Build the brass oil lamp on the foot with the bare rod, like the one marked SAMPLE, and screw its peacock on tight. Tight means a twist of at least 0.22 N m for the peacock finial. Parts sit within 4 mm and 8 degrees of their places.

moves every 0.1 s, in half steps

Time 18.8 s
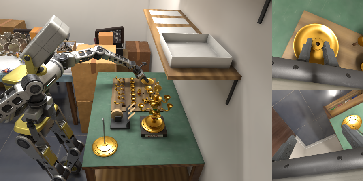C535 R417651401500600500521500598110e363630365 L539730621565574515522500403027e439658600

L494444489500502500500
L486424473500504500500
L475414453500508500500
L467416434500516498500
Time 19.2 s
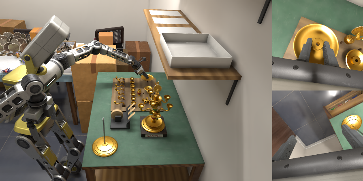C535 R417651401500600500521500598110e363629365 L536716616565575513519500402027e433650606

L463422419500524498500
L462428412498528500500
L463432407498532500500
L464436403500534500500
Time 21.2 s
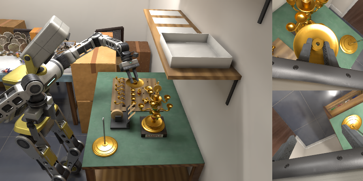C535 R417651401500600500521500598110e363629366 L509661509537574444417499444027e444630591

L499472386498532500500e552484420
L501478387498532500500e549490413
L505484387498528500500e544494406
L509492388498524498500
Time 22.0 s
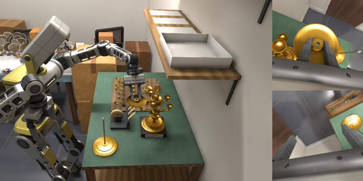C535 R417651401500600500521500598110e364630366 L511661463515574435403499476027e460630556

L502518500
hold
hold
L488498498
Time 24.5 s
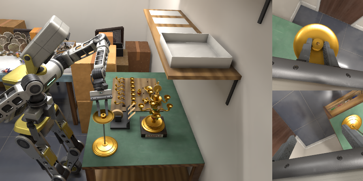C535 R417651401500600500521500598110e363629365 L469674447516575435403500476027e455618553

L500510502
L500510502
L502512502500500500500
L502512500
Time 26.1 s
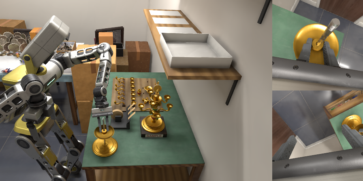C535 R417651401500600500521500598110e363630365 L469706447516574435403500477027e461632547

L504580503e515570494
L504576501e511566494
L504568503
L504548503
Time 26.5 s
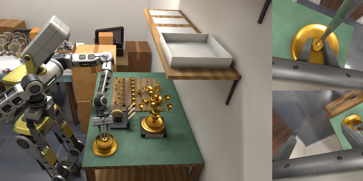C535 R417651401500600500521500598110e363630366 L469722447516574435403500477027e463646545

L504530503
L504512501
L504502501
hold
hold
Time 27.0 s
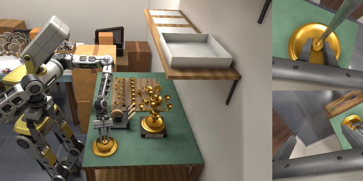C535 R417651401500600500521500598110e364630366 L469726447516574435403500477027e464650545

L504500501500500500513
hold
hold
hold
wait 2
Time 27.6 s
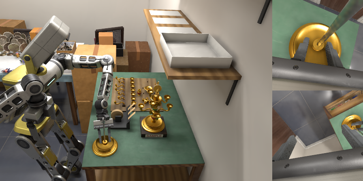C535 R417651401500600500521500598110e364630366 L469726447516574435403500477040e464649545

L496490510
L495478519
L494458537500498500500
L491440553500496500512e490450557
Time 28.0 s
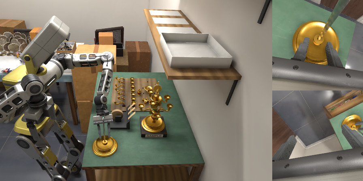C535 R417651401500600500521500598110e363630366 L468720453516574435403500476040e463646550

L493430568500492500500e484444572
L498430575500486500500e477446579
L507432580500478500500e470454582
L516436586502474500500e462458583
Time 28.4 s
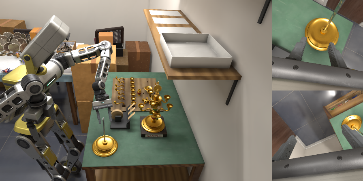C535 R417651401500600500521500598110e363629365 L468704469525574438407500464052e459635567

L526442589500472500500e455466586
L533450593500470500500
L541458596502468500500
L545466597502470500500e445492576
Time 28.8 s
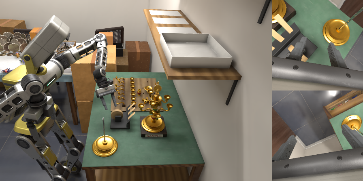C535 R417651401500600500521500598110e363630365 L475695487536574444416500446052e448630586

L551474596500470500500
L553480596500470500500e446526570
L554490598500468500500
L554496598500468500500
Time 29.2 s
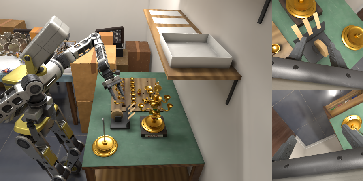C535 R417651401500600500521500598110e363630365 L487690510549574454432500427052e436634600

L556502599502470500500
L556508599502470500500
L552516598500468500500
L551520598500468500500
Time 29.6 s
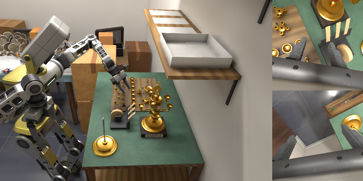C535 R417651401500600500521500598110e363630366 L499693532558574467450500413052e428641608

L548524599500470500500
L544530599500470500500
L540536598500470500500
L539540596500470500500
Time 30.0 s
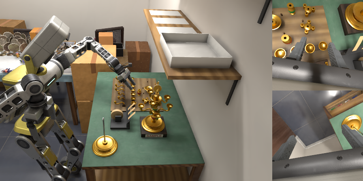C535 R417651401500600500521500598110e363630366 L508700553564574480471499404052e422646612

L535546595500472500500
L529550592502476500500
L523556583502482500500
L517556566500488498500
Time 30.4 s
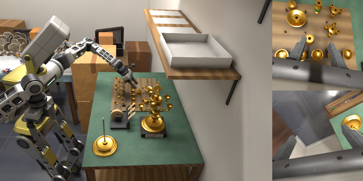C535 R417651401500600500521500598110e363630366 L514711572566575491486500401052e420649613

L513546541
L510532516500498500500
L506516503
hold
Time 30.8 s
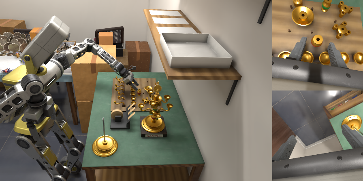C535 R417651401500600500521500598110e363630366 L516717575566574492488500401052e421650613

L500500500
hold
L500502498
L505510497
L513522496
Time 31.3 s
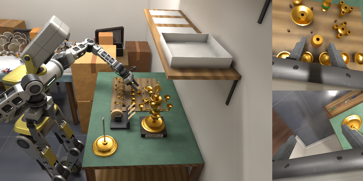C535 R417651401500600500521500598110e364630366 L516718575566574492488500401052e422650613

L519540497
L519552497
L515544496500502500500
L509530497
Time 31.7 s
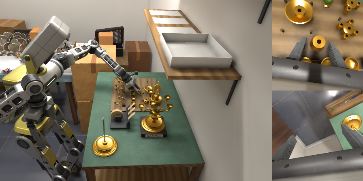C535 R417651401500600500521500598110e363630366 L520728574566574491487500401052e428652609

L504514499
hold
hold
hold
L500500500500500500460
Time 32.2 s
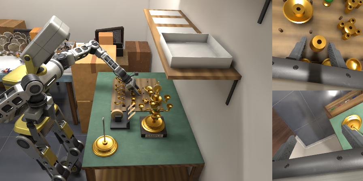C535 R417651401500600500521500598110e363630366 L521729574566574491487500401052e429652608

L500500500500500500460
L500500500500500500467
hold
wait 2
L500488500
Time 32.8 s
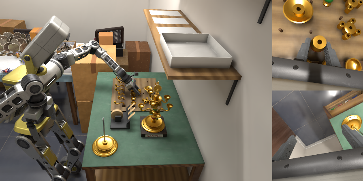C535 R417651401500600500521500598110e363630366 L521729574566574491487500401033e429652608

L500472500
L496446489
L490426476500504500500
L482418452500514500500
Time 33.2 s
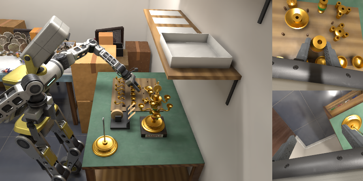C535 R417651401500600500521500598110e364630366 L519716571566575490485500401033e426650610

L475420431500522500500
L467428417500528500500
L464434413500534500500
L465440409500538500500
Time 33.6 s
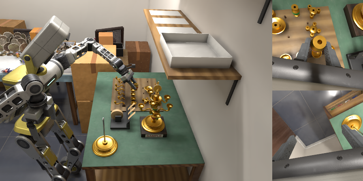C535 R417651401500600500521500598110e364630366 L512701553562575476463500407033e423648612

L465446407498540500500e509478493
L463450405498540500500
L461450404500538498500
L459454404500538500500
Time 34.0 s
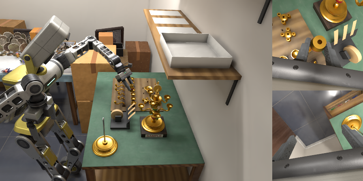C535 R417651401500600500521500598110e363629365 L505692535554574461441500419033e426644609

L462456402500538500500
L462458402498538500500
L462460402498538500500e538470466
L460462402500538500500
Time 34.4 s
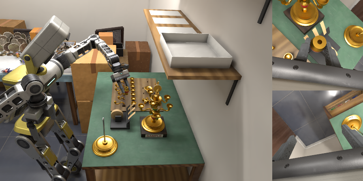C535 R417651401500600500521500598110e363630365 L495682511539574446418500442033e434638603

L460462400500538500500
L460464400500538500500
L460466400498540500500
L460466400498538500500e545478437
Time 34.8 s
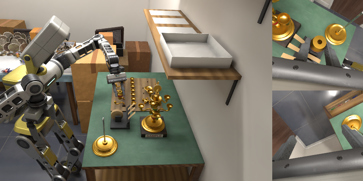C535 R417651401500600500521500598110e364630366 L486675490521574437405500468033e444633592

L460468400498538500500e544478430
L458470398500538500500
L458474398500538500500
L458476398498534500500
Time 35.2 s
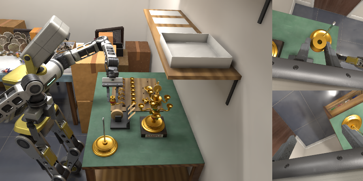C535 R417651401500600500521500598110e363629365 L477669468503575434400500496033e454630575

L460482400498530500500
L461490404500522500500
L466500413500514500500e515492421
L477512443498506500500e508498451
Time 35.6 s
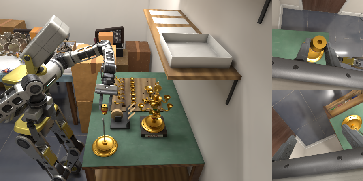C535 R417651401500600500521500598110e363629365 L469668448492575434401500511033e459629557

L490520476e503502480
L498516498
hold
hold
L500498500
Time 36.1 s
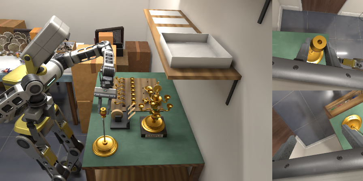C535 R417651401500600500521500598110e363630365 L469670446493574433401500511033e460629554

hold
L498502500
L496508499
L496512499
L500510500
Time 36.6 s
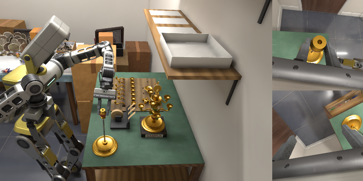C535 R417651401500600500521500598110e363630365 L468672446493574433401500511033e460630554

L500510502
L500510502
L500510500
L500510500
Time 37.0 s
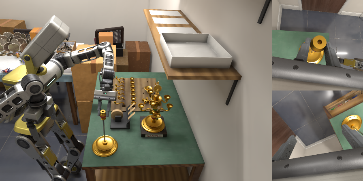C535 R417651401500600500521500598110e363630365 L468675446493574433401500511033e460631554

L500510500
L500508500
hold
hold
hold
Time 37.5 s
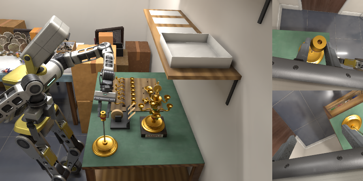C535 R417651401500600500521500598110e363630365 L468676446493574433401500511033e460632554

L500510500
L500526500
L500548500
L498562500
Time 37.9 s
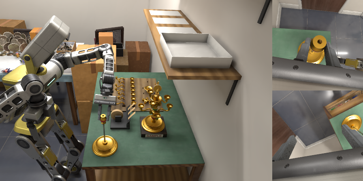C535 R417651401500600500521500598110e363630365 L468683446493574433401500511033e461634554

L500570500
L500574500
L500574500
L498574500
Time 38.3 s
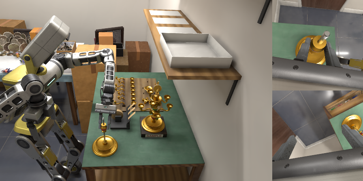C535 R417651401500600500521500598110e363630365 L468700446493574433401500511033e463642553

L500572500
L500572500e504534490
L500568500e502528488
L500560502
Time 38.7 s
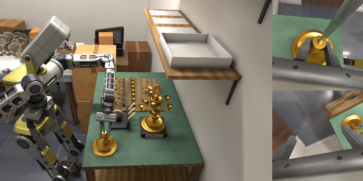C535 R417652401500600500521500598110e364630366 L468715446493574433401500511033e463649551

L500542502
L500522500
L500510500
hold
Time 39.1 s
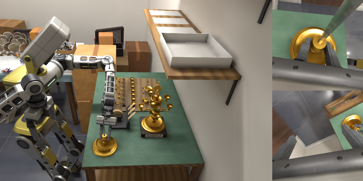C535 R417651401500600500521500598110e364630366 L468720446493574433401500511033e464653550

hold
hold
L500498500500500500513
hold
L500500500
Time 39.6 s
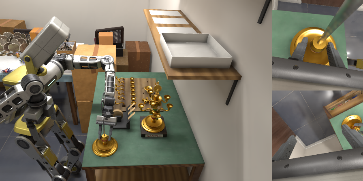C535 R417651401500600500521500598110e364630366 L468720446493574433401500511046e464652550

hold
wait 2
L500490510
L502476523
L509456544500498500500
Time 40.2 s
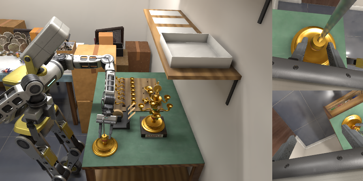C535 R417651401500600500521500598110e364630366 L468717449493574433401500511046e463651552

L514442563500494500536
L526436577498486502500
L532442587498478502500
L539450592496470499500
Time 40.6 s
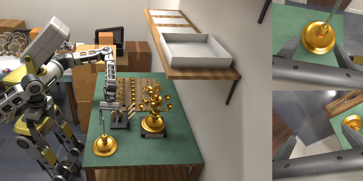C535 R417651401500600500521500598110e364630366 L473705464499573432400500501082e459644569

L545458595496464499500e455464588
L549466595496462501500
L551472596496462499500
L552480598496462499500
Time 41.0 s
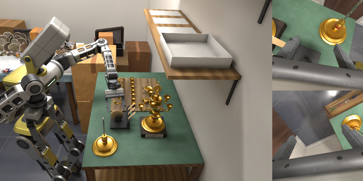C535 R417651401500600500521500598110e364630366 L484697485519571432404500473082e449639588

L554486598496462497500
L556492599496462497500e450506556
L557498597496462497500e454506547
L559506597496460497500
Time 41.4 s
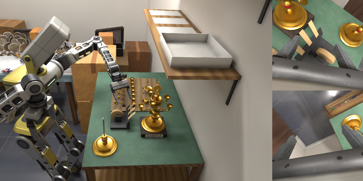C535 R417651401500600500521500598110e364630366 L494695504536569437413500450082e438640600

L559514597496460497500
L559518597496462497500
L559524595497462495500
L560532591497462495500
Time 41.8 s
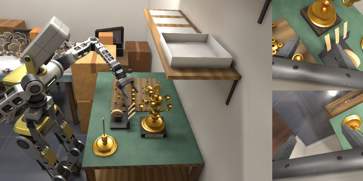C535 R417651401500600500521500598110e364630366 L507698525554566448431499427082e431645607

L560538589499462496500e490514509
L558546587499462496500e500514502
L557554583499464496500e511520494
L555562572498472498500
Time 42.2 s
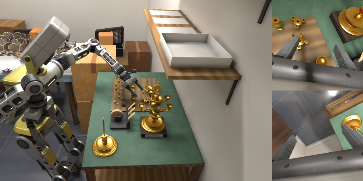C535 R417651401500600500521500598110e364630366 L521708546570563466457500410082e430649607

L549562557498482498500
L533550534
L518534513
L508516501
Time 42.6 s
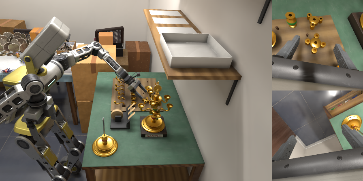C535 R417651401500600500521500598110e364630366 L529719554573562472464499407082e434653605

hold
hold
hold
L506510499500498500500
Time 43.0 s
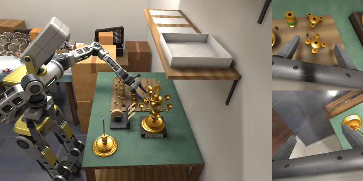C535 R417651401500600500521500598110e364630366 L529720554573562472464500407082e435654604

L512524498
L517540495500498498500
L519546493
L515542494
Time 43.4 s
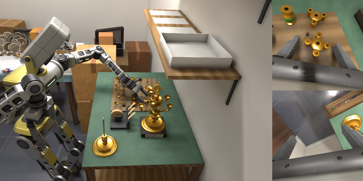C535 R417651401500600500521500598110e364630366 L532727553574561473465500406082e438659601

L511526496
L505512497
hold
hold
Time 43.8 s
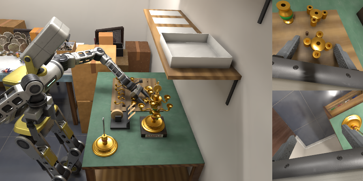C535 R417651401500600500521500598110e364630366 L534731552574561473465500406082e440661600

L500502500500500500460
L500502500500500500460
L500500500500500500460
L500500500500500500490
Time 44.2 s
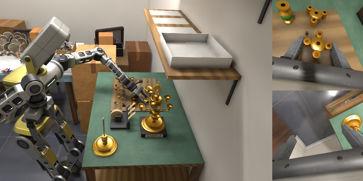C535 R417651401500600500521500598110e364630366 L534731552574562473465500406064e440661600

L500500500500500500490
L500500500500500500490
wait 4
L500490500
L500474500e497476504
L500444498e499460506
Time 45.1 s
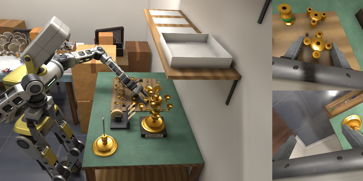C535 R417651401500600500521500598110e364630366 L534727552574562473465500406064e440659600

L497422491e492450513
L487410480e484456513
L479402466e484456511
L471406453500502500500
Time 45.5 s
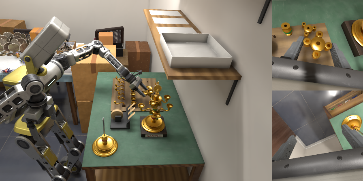C535 R417652401500600500521500598110e364630366 L530708547574562473465500406064e437649603

L465414441
L461422433500502498500
L458430426500504498500
L454436421
